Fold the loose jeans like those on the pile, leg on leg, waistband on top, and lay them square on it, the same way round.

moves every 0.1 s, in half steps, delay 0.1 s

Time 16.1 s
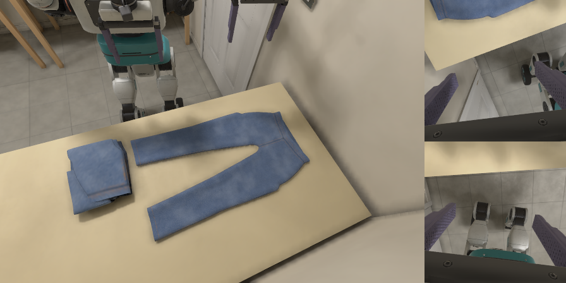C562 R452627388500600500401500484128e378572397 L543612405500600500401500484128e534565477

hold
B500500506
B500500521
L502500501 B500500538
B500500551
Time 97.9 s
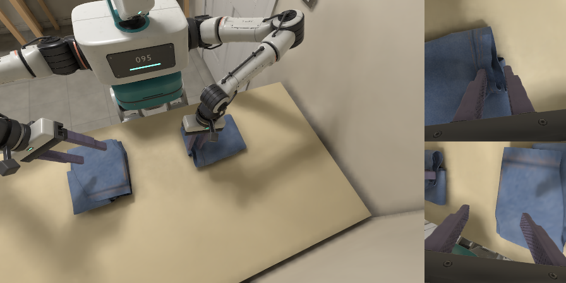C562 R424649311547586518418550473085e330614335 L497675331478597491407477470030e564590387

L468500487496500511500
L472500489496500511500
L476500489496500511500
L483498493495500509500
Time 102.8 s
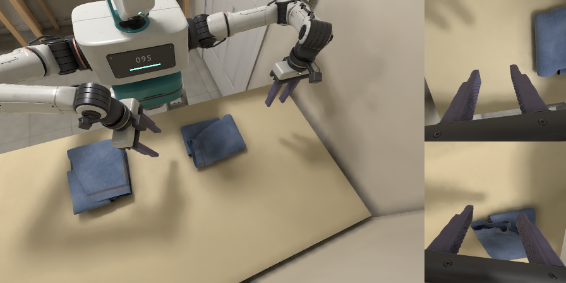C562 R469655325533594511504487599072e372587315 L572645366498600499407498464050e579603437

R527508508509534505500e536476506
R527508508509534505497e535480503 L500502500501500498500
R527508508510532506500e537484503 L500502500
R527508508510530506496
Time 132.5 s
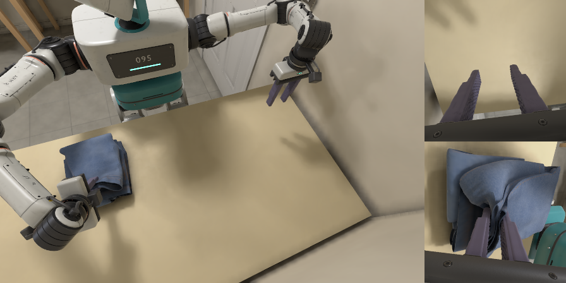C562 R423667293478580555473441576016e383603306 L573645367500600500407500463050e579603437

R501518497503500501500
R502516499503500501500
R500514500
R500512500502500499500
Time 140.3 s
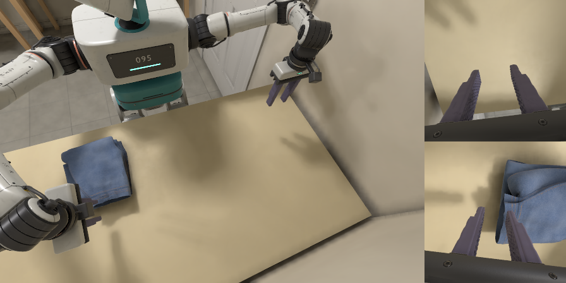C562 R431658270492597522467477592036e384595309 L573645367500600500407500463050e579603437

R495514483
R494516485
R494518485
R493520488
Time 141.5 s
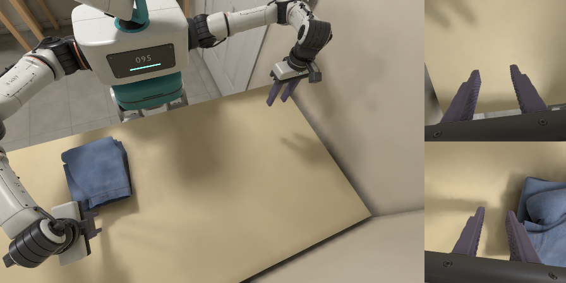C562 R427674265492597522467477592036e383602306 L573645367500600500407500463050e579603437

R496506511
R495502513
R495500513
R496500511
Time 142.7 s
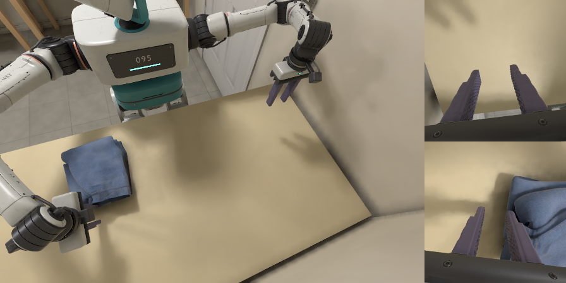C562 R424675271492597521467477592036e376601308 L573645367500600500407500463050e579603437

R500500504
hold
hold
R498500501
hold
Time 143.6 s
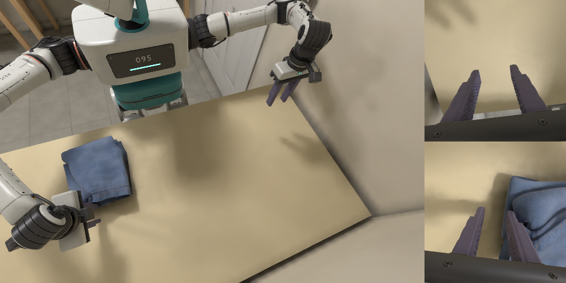C562 R425675271492597521467477592036e376601308 L573645367500600500407500463050e579603437

R504492485499500498500
R503490488499500498500
R502488490497500499503
R501480493
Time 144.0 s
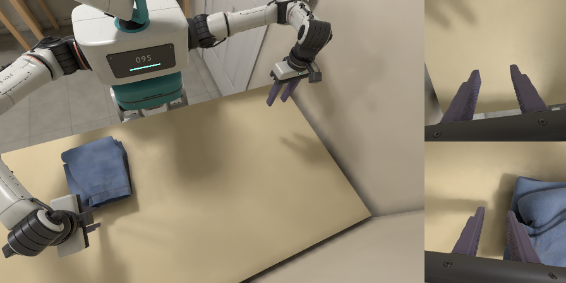C562 R425673268492598520467478592036e378601308 L573645366500600500407500463050e579603437

R498476496500500500505
R497468499
R498460501498500501500
R496456502
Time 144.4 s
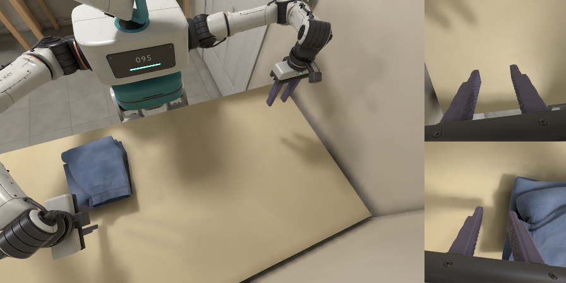C562 R425667267492598520467479592041e378598308 L573645366500600500407500463050e579603437

R494456501497500499505e497476508
R493460499e497478508
R492466501500500500513e495484509
R492474506500500500500
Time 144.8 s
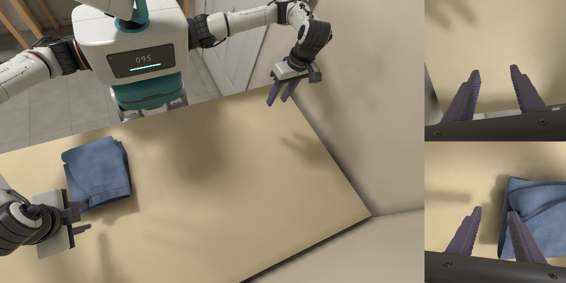C562 R424658267493598518467481592055e377594310 L573645367500600500407500463050e579603437

R489478509500500500513
R488482516
R484484522497500499511
R481486526
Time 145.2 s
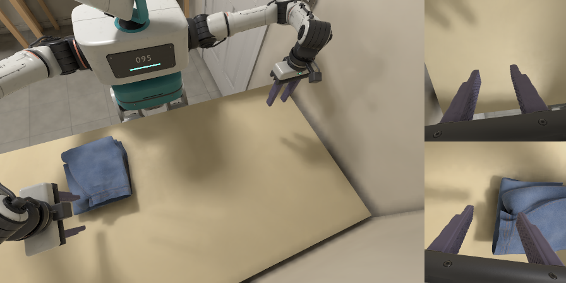C562 R421653270493598518467481592081e372592312 L573645366500600500407500463050e579603437

R480488529500500500510
R482492530
R482494530500500500507
R482494528
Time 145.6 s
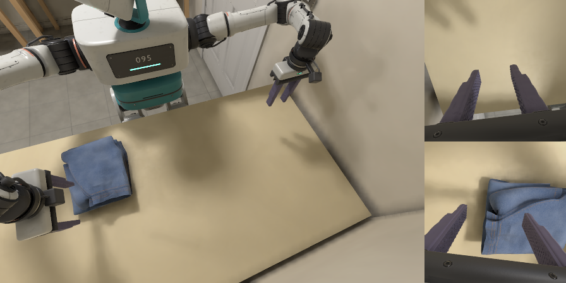C562 R418651275493598517467482593093e367591315 L573645367500600500407500463050e579603437

R484496524
R491498515
hold
hold
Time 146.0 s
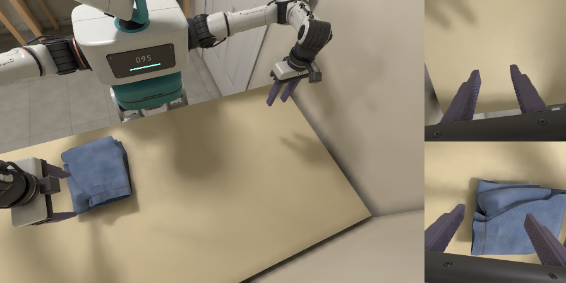C562 R414650280494598516467483593100e361591317 L573645367500600500407500463050e579603437

hold
R493500514497500499494
R486500528497500499485
R482500534497500497500
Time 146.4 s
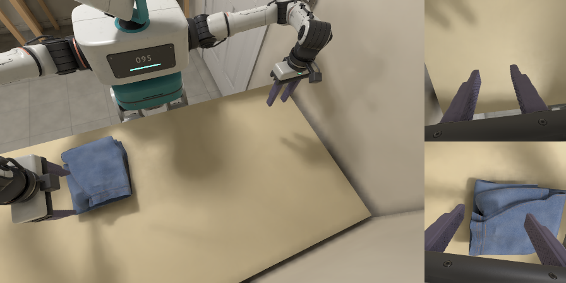C562 R413650283494599515467484593095e358591319 L573645367500600500407500463050e579603437

R483500536497500497481e464500522
R482502538497500499500e465498524
R481502541497500499489
R479502542497500499500
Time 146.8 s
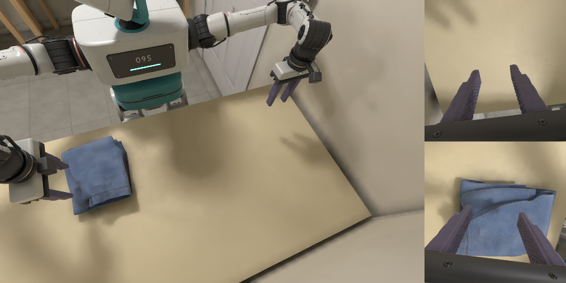C562 R409651292495599512467487593065e349592324 L573645367500600500407500463050e579603437

R479502542495500498488
R481502541495500498500
R481504541497500497488
R481506541497500499500
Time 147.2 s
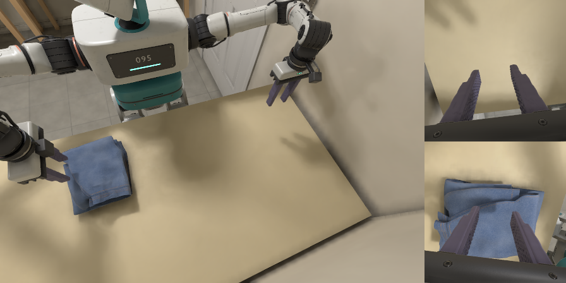C562 R405651301497600508466492594041e340596329 L573645367500600500407500463050e579603437

R480504539496500500486
R483504536495500498500
R486506532495500498487
R486508528495500498500
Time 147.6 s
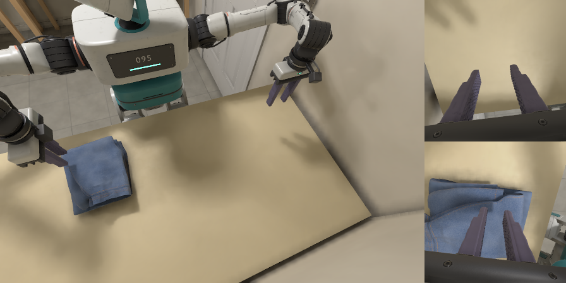C562 R401652309498600503466496594013e334600334 L573645367500600500407500463050e579603437

R489508524495500498495
R492510521
R494514516497500499500
R494520511
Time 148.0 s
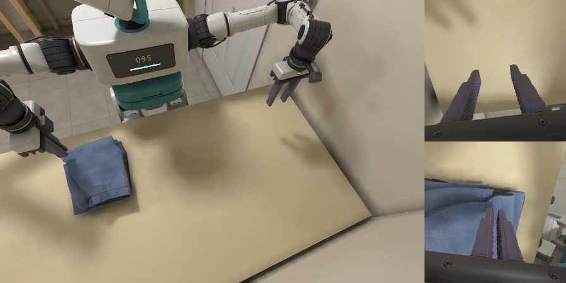C562 R399655314500600500466500594007e330605338 L573645367500600500407500463050e579603437

R496526511
R498534510
R497536508
R496536506
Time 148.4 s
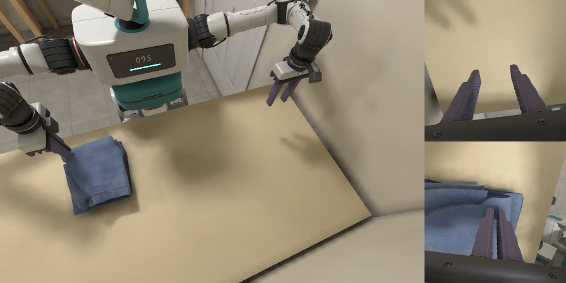C562 R398662316500600500466500594007e328608339 L573645367500600500407500463050e579603437

R498532505
R498528505
R498522505
R498518505
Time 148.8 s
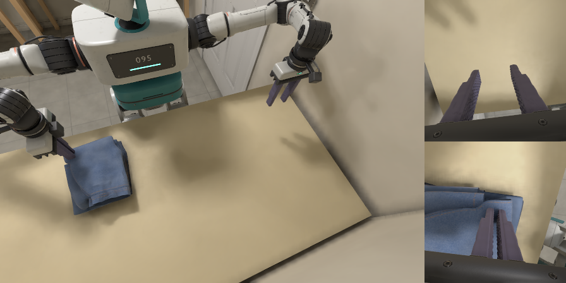C562 R397667317500600500466500594007e327611340 L573645367500600500407500463050e579603437

R498514505
R499510507
R497508508
R497506508
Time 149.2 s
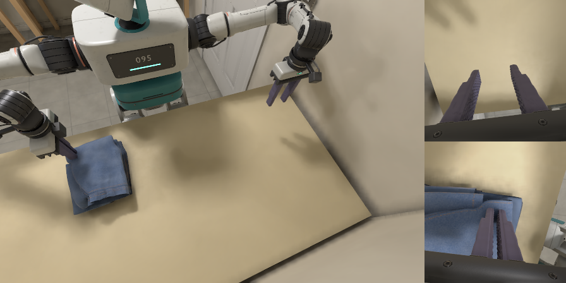C562 R397670318500600500466500594007e326612341 L573645367500600500407500463050e579603437

R497504508
R497504508
R497502508
hold
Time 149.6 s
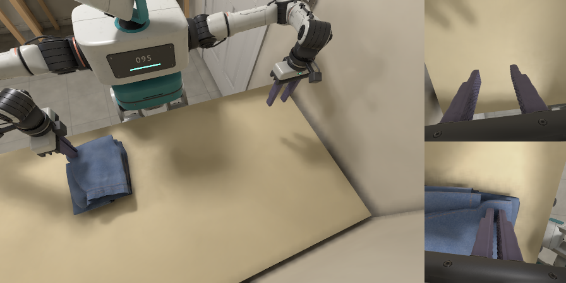C562 R396671320500600500466500594007e325614342 L573645367500600500407500463050e579603437

R498500501502500499497
hold
R500502500
R501502502500500500509
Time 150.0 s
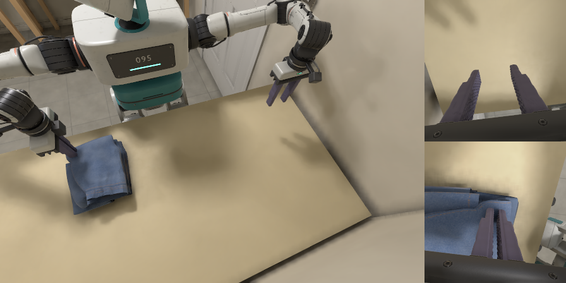C562 R396671320500600500466500594007e325614342 L573645367500600500407500463050e579603437

hold
hold
hold
hold
R499494498
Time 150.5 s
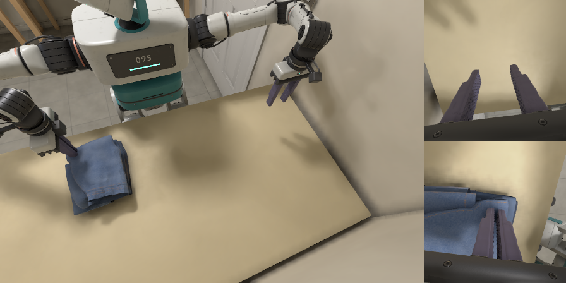C562 R396671320500600500466500594006e325614342 L573645367500600500407500463050e579603437

R499488498
R500482500
R502478499500500500503
R502476499
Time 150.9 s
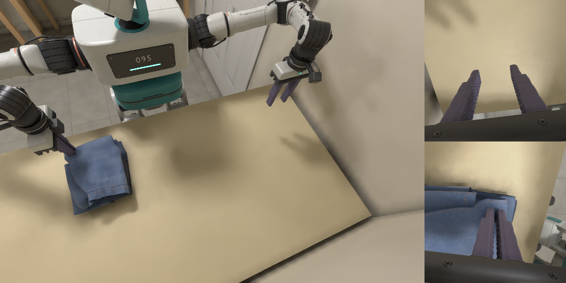C562 R396667320501600500466500594006e325613342 L573645367500600500407500463050e579603437

R500472500e504484498
R500468500e504478500
R500466500500500500510e505482498
R500462500
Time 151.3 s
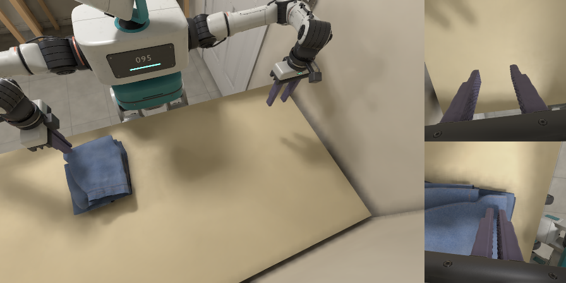C562 R396660320500600500466500594016e326609342 L573645367500600500407500463050e579603437

R502460499500500500525
R509458496
R518456492501500502528
R529456487
